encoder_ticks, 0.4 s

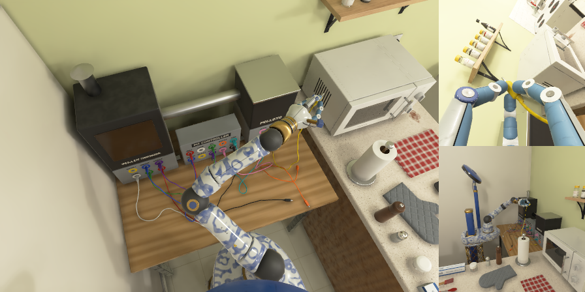R joints -39 71 -123 110 -87 -31 -32, 491 -342 551, 41 -91 -8, -4 7 -100, 10, tips 0 -16 147, 11 3 146, -11 3 146. Torso joints 588. Base. Camera 9 180 1335, 47 -15 -87, -32 -95 -1
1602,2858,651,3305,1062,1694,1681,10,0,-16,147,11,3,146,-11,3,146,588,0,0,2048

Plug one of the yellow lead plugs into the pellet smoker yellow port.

1597,2825,576,3220,1018,1707,1712,0,0,-15,147,-5,1,138,6,2,138,588,0,0,2048
